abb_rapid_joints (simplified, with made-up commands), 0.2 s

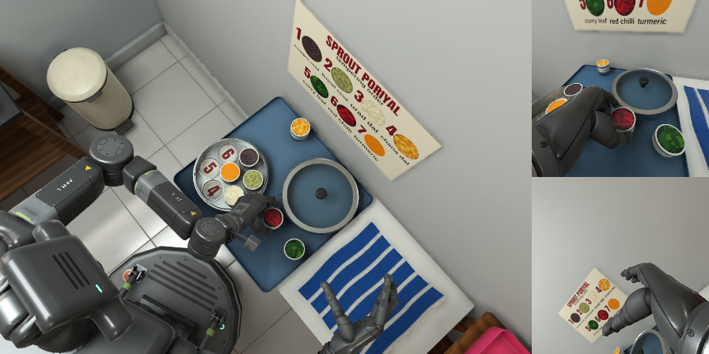R joints -30 22 54 143 94 -10 45, 375 -399 299, 82 56 13, 53 -82 23, 96, tips 15 -12 123, 21 106 124, 4 106 125, -13 107 122, -28 104 102. L joints 77 0 -88 108 15 -89 122, 443 -189 73, 9 -53 -84, -99 -17 0, 29, tips 15 -16 124, 15 -78 125, 7 -43 67, -10 -40 59, -21 -40 54. Torso joints 104. Camera 322 -226 1064, 21 10 -97, 46 -89 1
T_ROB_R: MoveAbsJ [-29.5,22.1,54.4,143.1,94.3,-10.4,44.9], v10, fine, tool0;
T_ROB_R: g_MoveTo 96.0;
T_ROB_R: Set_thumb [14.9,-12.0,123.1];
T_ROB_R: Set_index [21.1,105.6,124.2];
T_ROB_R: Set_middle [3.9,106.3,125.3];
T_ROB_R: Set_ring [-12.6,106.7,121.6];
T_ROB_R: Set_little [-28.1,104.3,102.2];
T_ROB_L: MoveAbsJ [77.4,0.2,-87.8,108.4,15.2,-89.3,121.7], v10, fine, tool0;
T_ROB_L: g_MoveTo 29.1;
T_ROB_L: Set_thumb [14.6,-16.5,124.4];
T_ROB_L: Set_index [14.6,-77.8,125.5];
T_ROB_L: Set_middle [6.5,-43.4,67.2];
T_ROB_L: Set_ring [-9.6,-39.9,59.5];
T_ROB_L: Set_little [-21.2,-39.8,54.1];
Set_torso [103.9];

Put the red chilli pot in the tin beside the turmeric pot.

T_ROB_R: MoveAbsJ [-29.5,22.1,54.3,143.1,94.3,-10.4,44.8], v10, fine, tool0;
T_ROB_L: MoveAbsJ [80.8,1.8,-84.1,111.8,19.8,-91.9,120.1], v200, fine, tool0;
T_ROB_L: g_MoveTo 14.2;
T_ROB_L: Set_thumb [15.8,-37.9,120.5];
T_ROB_L: Set_index [16.9,-57.1,121.6];
T_ROB_L: Set_middle [6.5,-43.4,64.2];
T_ROB_L: Set_ring [-9.7,-40.0,58.1];
T_ROB_L: Set_little [-21.2,-40.8,52.1];
